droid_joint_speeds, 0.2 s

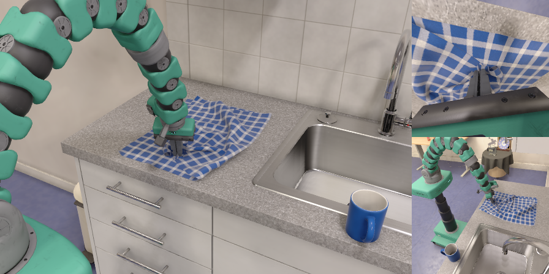R joints 5 16 0 25 22 6 -47, 638 -15 18, 26 10 -96, -38 93 0, 2. Torso joints 437. Camera -257 -625 713, 74 43 -51, 49 -87 -1

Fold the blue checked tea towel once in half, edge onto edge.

[-0.01, 0.00, 0.00, 0.01, 0.01, -0.01, 0.01, 0.98, 0.000]
